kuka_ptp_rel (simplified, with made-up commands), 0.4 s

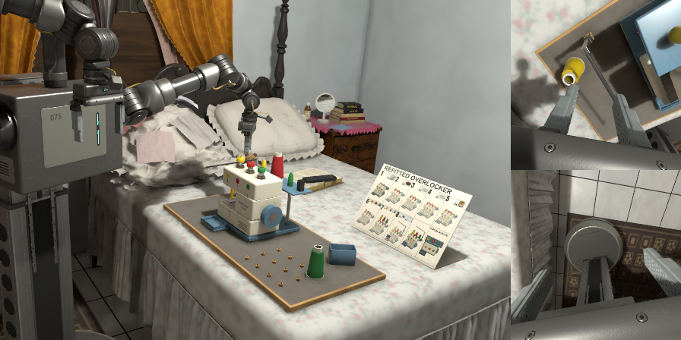R joints 161 14 -123 117 -44 56 -164, 371 -109 1223, 0 0 -100, 0 -100 0, 110. L joints 134 60 94 63 60 37 -17, 165 844 959, 0 -1 -100, 42 -91 1, 42. Torso joints 705. Base. Camera 1323 -886 1529, -51 80 -30, 83 56 7

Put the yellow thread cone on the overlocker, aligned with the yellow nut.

R: PTP_REL {A1 -0.15, A2 -0.15, A3 -0.13, A4 -0.25, A5 -0.02, A6 0.03, A7 -0.19}
L: PTP_REL {A1 -0.66, A2 11.61, A3 3.36, A4 -8.99, A5 -4.12, A6 0.07, A7 -1.54}
